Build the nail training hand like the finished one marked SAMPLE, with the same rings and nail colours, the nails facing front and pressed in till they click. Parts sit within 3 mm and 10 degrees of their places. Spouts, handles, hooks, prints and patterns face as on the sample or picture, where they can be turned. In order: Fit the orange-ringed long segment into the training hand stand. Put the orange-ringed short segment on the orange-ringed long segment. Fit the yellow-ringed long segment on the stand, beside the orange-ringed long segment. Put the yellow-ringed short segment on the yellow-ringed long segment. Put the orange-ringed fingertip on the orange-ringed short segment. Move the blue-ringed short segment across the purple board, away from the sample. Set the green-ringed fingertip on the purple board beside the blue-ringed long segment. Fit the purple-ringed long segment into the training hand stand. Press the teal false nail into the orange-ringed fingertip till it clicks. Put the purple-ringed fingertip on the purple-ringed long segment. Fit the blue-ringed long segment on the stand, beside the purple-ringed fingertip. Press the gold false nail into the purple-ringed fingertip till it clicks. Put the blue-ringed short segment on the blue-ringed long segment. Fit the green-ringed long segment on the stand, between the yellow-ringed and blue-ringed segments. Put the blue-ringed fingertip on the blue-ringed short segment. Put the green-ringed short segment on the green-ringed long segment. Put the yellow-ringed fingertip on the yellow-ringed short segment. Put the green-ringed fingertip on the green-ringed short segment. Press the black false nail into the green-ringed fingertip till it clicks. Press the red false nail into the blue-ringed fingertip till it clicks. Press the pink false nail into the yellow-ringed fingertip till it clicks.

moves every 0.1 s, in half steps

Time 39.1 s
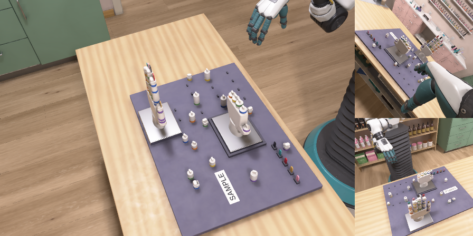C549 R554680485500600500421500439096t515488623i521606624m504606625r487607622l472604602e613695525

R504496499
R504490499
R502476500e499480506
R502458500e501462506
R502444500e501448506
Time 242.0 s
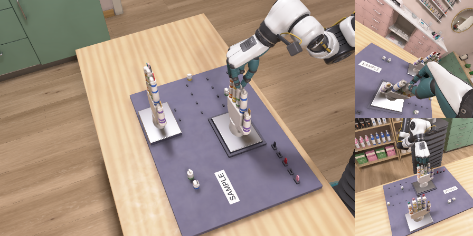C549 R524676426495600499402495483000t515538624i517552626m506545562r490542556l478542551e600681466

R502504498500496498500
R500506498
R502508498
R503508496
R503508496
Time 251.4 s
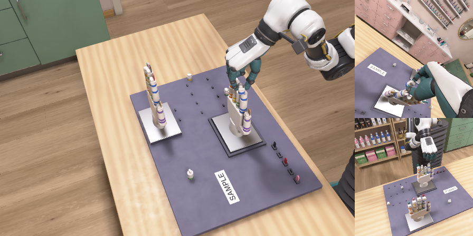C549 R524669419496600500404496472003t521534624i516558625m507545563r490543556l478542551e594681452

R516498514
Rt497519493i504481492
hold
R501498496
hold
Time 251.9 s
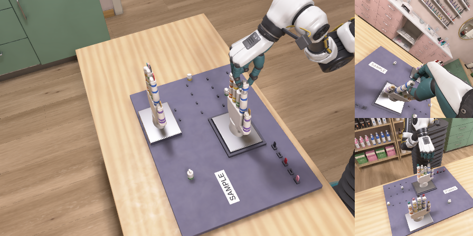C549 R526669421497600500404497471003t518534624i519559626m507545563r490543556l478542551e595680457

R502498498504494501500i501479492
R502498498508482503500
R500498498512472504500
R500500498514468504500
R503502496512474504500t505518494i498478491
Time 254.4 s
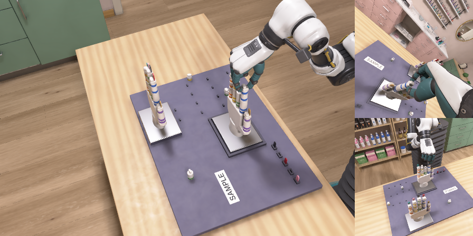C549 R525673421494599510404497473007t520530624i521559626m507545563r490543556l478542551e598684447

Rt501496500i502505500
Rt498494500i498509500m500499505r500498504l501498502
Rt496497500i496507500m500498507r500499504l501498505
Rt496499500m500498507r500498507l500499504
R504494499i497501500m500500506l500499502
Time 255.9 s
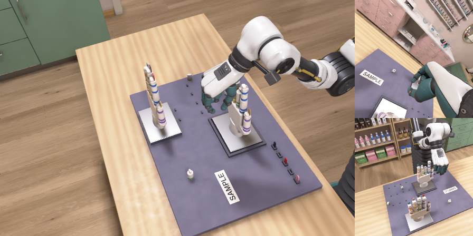C549 R506680405497600506405499468007t515531624i515562625m507544574r490540566l479539559e590678432

R442578452494494499500
R444580452496496499500
R444584452496496499500
R446586454494494499500
R451588459494494499500
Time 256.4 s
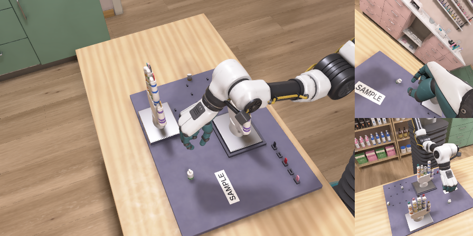C549 R491702393500600502407501464007t515531624i515563626m507544574r490540566l479539559e587674425

R460588466
R473578476496498501500
R486562486
R497534495
R502510498
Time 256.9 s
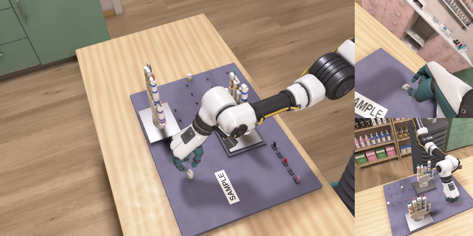C549 R485718389500600500407500462007t515531624i515563626m507544574r490540566l479539559e584669421

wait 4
R502496500
hold
hold
R504504501500504500500
R502510500500508500500
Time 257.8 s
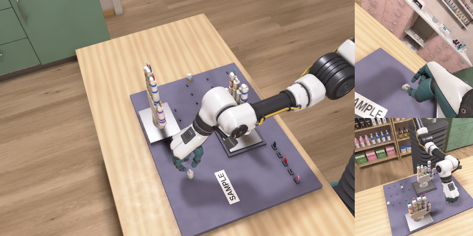C549 R485718389500600500407500463007t515531624i515563626m507544574r490540566l479539559e584669421

R502516498
R502512498
R504510501
R502504500
R502500500
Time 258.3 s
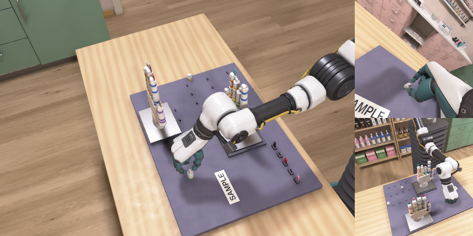C549 R485722389500600500406500466007t515531624i515563626m507544574r490540566l479539559e584669421

hold
hold
Rt500504500i501495500
hold
Ri501494500
Rt499503500i500494500
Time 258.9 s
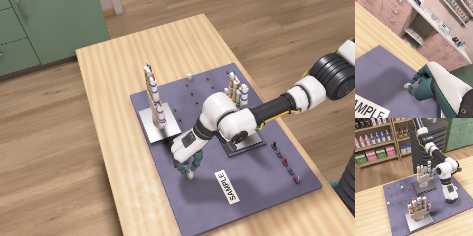C549 R485722389500600500406500466000t515535624i516557626m507544574r490540566l479539559e584669421

Rt499503501i500495500
Rt500503500i501494499
Rt500504500i500497499
Rt501509497i502490497m500500499r500500499l500501499
Rt502518493i503482492m500500497r500500497l500501498
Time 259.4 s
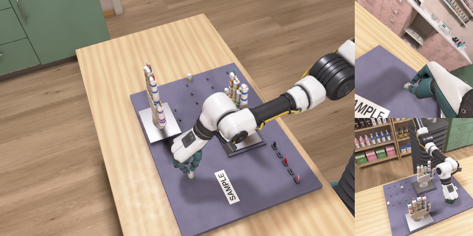C549 R485722389500600500406500466000t515538624i517553626m507544573r490540565l479539559e584669421

Rt503525489i505474487l501500497
R504484499m500500497r500500497l501501497
R504460501t506524489m500500497r500500497
R511434512t509524489m500500497r500500497l500500498
R522416533500504500500i504477488m500500497r500500497l500500498
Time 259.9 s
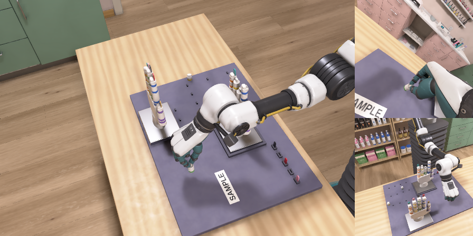C549 R486713390500600500406500466000t511539624i517551625m507544568r490540561l479540555e584670422

R535412551500506502500
R541414566500508502500m500500497r500501497l500501498
R546420573500510502500
R550424578500510500500t510525490m500500497r500501498l500501498
R554426576498510500500
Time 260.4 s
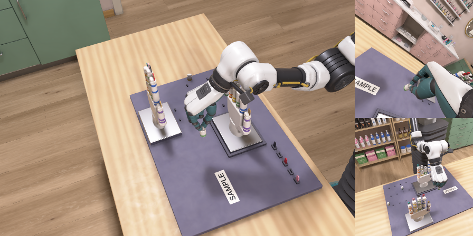C549 R497693408498600499404498474000t512538624i517551625m507544564r490541557l478541552e590678436

R557426572498510502500
R564426565500510502500t509525489i504477489m500501499r500501499l500501499
R571426556500510500500
R574428547500508500500
R578430535498508500500i504476488r499501499
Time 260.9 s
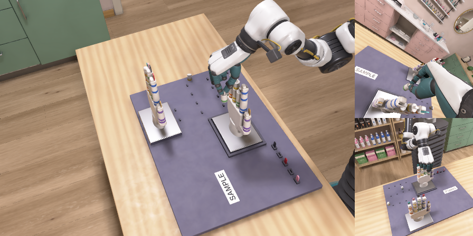C549 R514675423495600499402495482000t515539624i517552626m507545563r490542556l478542551e593680456

R569444526498506500500
R556462518
R535480509
hold
hold
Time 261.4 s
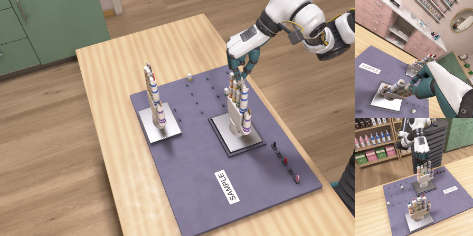C549 R524669427495600498401495484000t515539624i517552626m507545563r489543556l478542551e594678467

R501498496
hold
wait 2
R502498498500502502500
R502500500497502506500
R504504499495500507500
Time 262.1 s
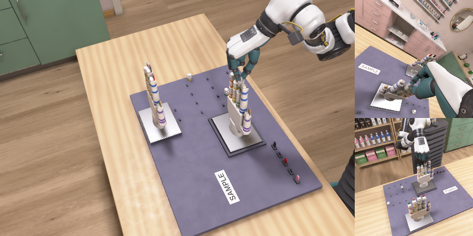C549 R523669427494600497401494485000t515539624i517552626m507545563r489543556l478542551e595678468

R504506499
R502508498
R503508496500498500500
R503508496500496500500
R503510496502496500500
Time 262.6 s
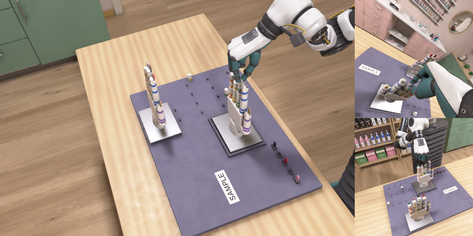C549 R524671427492600495402491483000t515539624i517552626m507545563r489543556l478542551e598678472

R503512496502496500500
R503516496
R502518498
R502520498
R500520498
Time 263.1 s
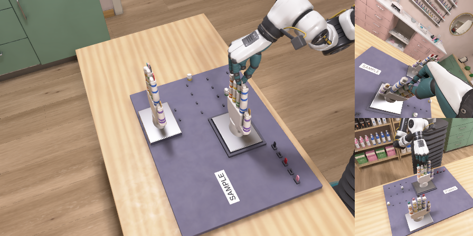C549 R524673427491599496402490481000t515539624i517552626m507545563r489543556l478542551e599678473

R502522498
R502526498t508523490
R500530498t503522490i505473487
R500536498
R500540498
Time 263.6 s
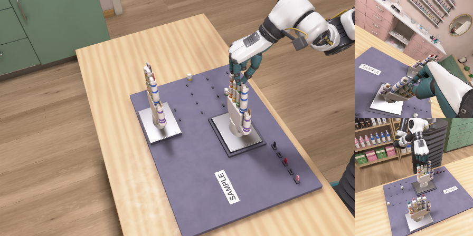C549 R524673427489599495402489481000t514541623i516554626m507545563r489543556l478542551e600679473

R496500497500500498500
R494498499501500496500
hold
Ri505474487
R505502497
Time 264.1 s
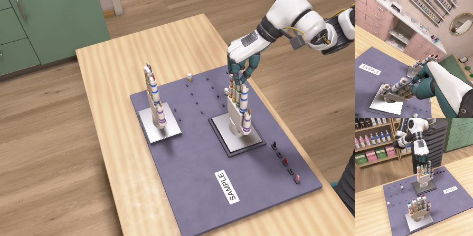C549 R523673427491599495402490481000t513540623i516553626m507545563r489543556l478542551e599678474

hold
hold
hold
R503502496500500498500
R503502494t503518493i503481492
Rt501506498i501493498
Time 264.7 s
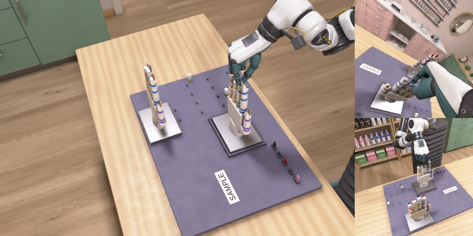C549 R524673426491599495402490481000t513540623i517553626m507545563r489543556l478542551e599678473

Rt500499500i500501500
Rt500496500i499502499
Rt500494500i499504499
Rt501490501i498510499m500499505r500500503l501498503
Rt502489501i499510499m500499504r500499503l501497505
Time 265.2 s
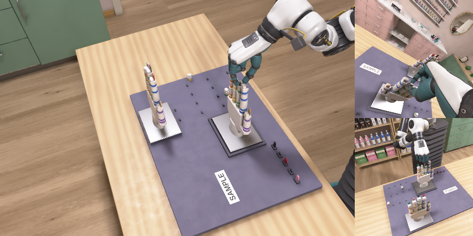C549 R524673426492600495402491481005t514532623i516560625m507544566r490542557l478541552e600679473

Rt503490501i499509499m500499507r500498507l500499503
R501492496t501499501i500502500r500499503l501498503
R501474496502498498500t500503501i500498501m499501504r500500502l501499504
R503458496502492498500m499500502r500500502
R500458498503480496500t500503500m500500502l500501503
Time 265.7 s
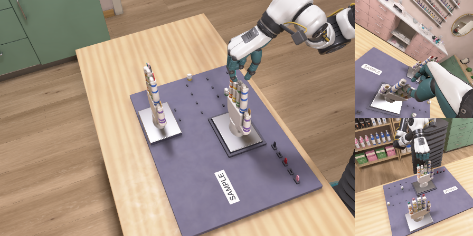C549 R524668426493600496403492477009t515530625i515564625m506544572r490541563l479539558e596677473

R500468498505468495500t500497500i500503500m500500502r500500502l500500502
R500474498505462493500m500500502r500500502
R501474496505462493500
R501476496505468495500m500500501r500500502
R501478494505476497500
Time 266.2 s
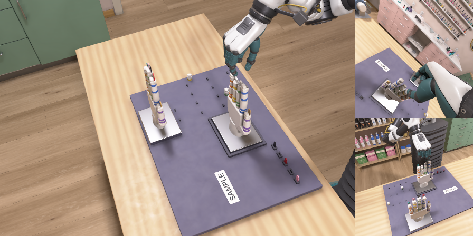C549 R524663427499600500414499449014t515527625i516567625m506544574r490541566l478539560e589661488

R501486494502486498500
hold
hold
hold
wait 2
R501498494
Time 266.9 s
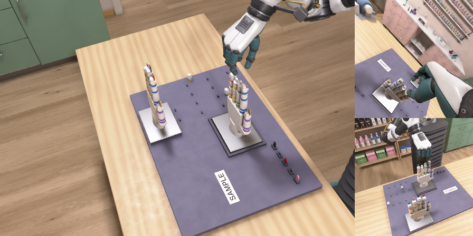C549 R524662426500600500416500446014t515527625i516567625m506544574r490541566l478539560e588659489

hold
hold
hold
B500498500
B499493500
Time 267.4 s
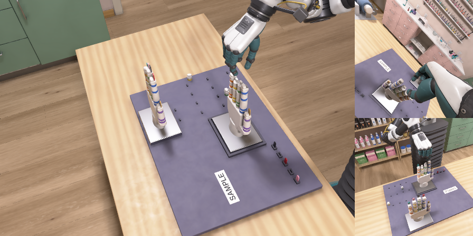C549 R524662426499600500416500446014t515527625i516567625m506544574r490541566l478539560e588660488

B497486500
B496479500
B495472500
B493466500
B492462500
